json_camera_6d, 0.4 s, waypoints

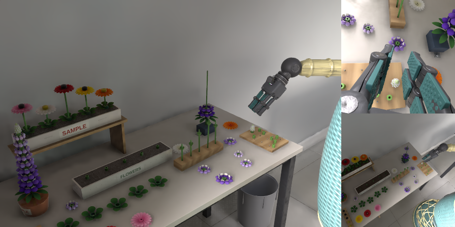R 377 -23 1635, -64 77 7, -40 -41 82, 26. Camera 863, -2 -89 -45
{"arm": {"position": [0.377, -0.023, 1.635], "rotation": [-0.659, -0.494, -0.567, -0.398, -0.410, 0.821], "gripper": 0.026}}

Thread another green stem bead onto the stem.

{"arm": {"position": [0.461, 0.036, 1.620], "rotation": [-0.633, -0.472, -0.613, -0.482, -0.379, 0.790], "gripper": 0.026}}
